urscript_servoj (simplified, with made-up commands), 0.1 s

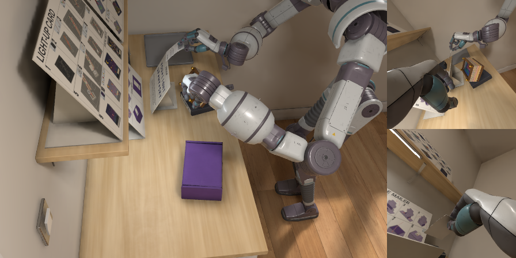R joints 45 36 -55 124 -59 -83 78, 684 -146 1051, 86 -29 -42, 38 -17 91, 0, tips 22 51 152, 25 68 154, 9 56 79. L joints 55 48 -24 106 91 -77 -38, 661 217 1037, 6 -20 -98, -29 93 -21, 26, tips 21 -35 153, 30 -81 155, 6 -81 154. Torso joints 502. Base. Camera 746 1396 2063, -5 -70 -71, -100 7 1
right: servoj([0.7842, 0.6218, -0.9633, 2.1716, -1.0251, -1.4429, 1.3632])
right: rq_move(255)
right: set_thumb([0.022, 0.051, 0.152])
right: set_index([0.025, 0.068, 0.154])
right: set_middle([0.009, 0.056, 0.079])
left: servoj([0.9629, 0.8359, -0.4112, 1.8513, 1.5965, -1.3406, -0.6650])
left: rq_move(199)
left: set_thumb([0.021, -0.035, 0.153])
left: set_index([0.030, -0.081, 0.155])
left: set_middle([0.006, -0.081, 0.154])
set_torso([0.502])
set_base([0.000, 0.000, 0.0000])

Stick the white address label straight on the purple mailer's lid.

right: servoj([0.7753, 0.5337, -1.0319, 2.1914, -1.1393, -1.5231, 1.2746])
right: set_thumb([0.022, 0.056, 0.150])
right: set_index([0.026, 0.062, 0.152])
right: set_middle([0.009, 0.056, 0.080])
left: servoj([0.9640, 0.8363, -0.4101, 1.8528, 1.5969, -1.3404, -0.6641])
left: rq_move(200)
left: set_thumb([0.022, -0.035, 0.153])
set_base([0.000, 0.000, 0.0001])
